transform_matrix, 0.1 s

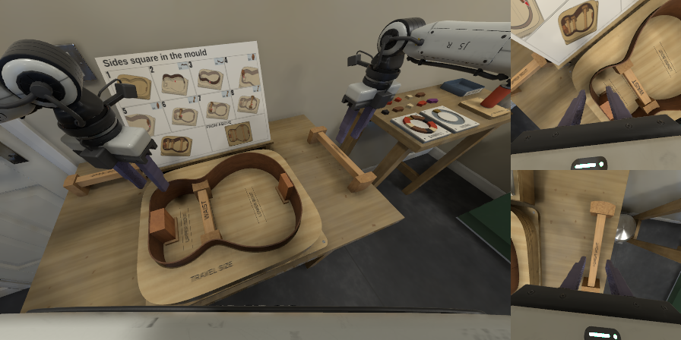R 584 -299 124, 0 0 -100, 35 -94 0, 48. L 387 255 135, 7 -1 -100, -14 -99 0, 49. Base. Head 0 50. Camera 147 0 479, 64 0 -77, 0 -100 0
right matrix: 0.936 0.351 -0.001 0.584 0.351 -0.936 0.004 -0.299 0.001 -0.004 -1.000 0.124; gripper: 0.048
left matrix: 0.988 -0.136 0.068 0.387 -0.135 -0.991 -0.010 0.255 0.068 0.001 -0.998 0.135; gripper: 0.049
base: 0.000 0.000 0.000
head: 0.002 0.878

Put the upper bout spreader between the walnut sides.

right matrix: 0.936 0.352 -0.001 0.584 0.352 -0.936 0.003 -0.298 0.000 -0.003 -1.000 0.124
left matrix: 0.950 -0.310 0.030 0.399 -0.309 -0.951 -0.006 0.299 0.031 -0.004 -1.000 0.134
